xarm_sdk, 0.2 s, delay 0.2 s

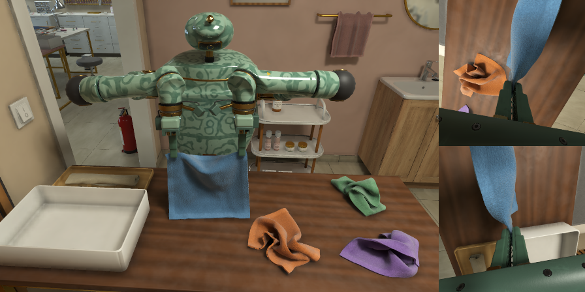R 441 -79 228, 15 1 -99, 98 13 15, 4. L 428 125 232, 16 0 -99, -99 -7 -16, 4. Base. Camera 1161 100 686, -86 -5 -51, -6 100 0
right.set_servo_cartesian([441.3, -79.5, 227.7, 171.1, 0.5, 97.7])
right.set_gripper_position(31)
left.set_servo_cartesian([428.1, 124.7, 232.5, -171.0, -0.3, -86.2])
left.set_gripper_position(30)
base.move(0.0, 0.0, 0.0)

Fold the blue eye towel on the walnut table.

right.set_servo_cartesian([437.5, -99.4, 286.3, 167.2, 0.1, 91.2])
right.set_gripper_position(25)
left.set_servo_cartesian([434.8, 108.7, 287.7, -166.6, 0.0, -89.1])
left.set_gripper_position(19)
base.move(0.2, 0.0, 0.0)
